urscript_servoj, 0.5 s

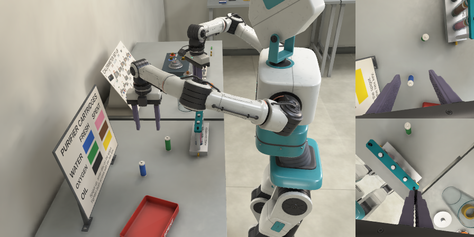R joints 110 39 -89 106 -71 99 -157, 413 -155 236, 0 0 -100, 71 -71 0, 4. L joints 114 19 -114 66 -63 86 -42, 564 143 203, 0 0 -100, -99 -12 0, 70. Torso joints 380. Base. Camera 136 1225 995, 22 -80 -55, -97 -23 -6
servoj([1.9266, 0.6885, -1.5556, 1.8534, -1.2360, 1.7245, -2.7349]) # right
rq_move(246) # right
servoj([1.9982, 0.3370, -1.9855, 1.1500, -1.0937, 1.5080, -0.7333]) # left
rq_move(115) # left
set_torso([0.380])
set_base([0.000, 0.000, 0.0000])

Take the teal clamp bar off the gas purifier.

servoj([1.9786, 0.6461, -1.6246, 1.5302, -1.2508, 1.7789, -2.5772]) # right
rq_move(255) # right
servoj([2.0588, 0.2616, -1.9704, 1.4254, -1.0589, 1.4034, -0.4232]) # left
set_base([0.000, 0.000, 0.0001])
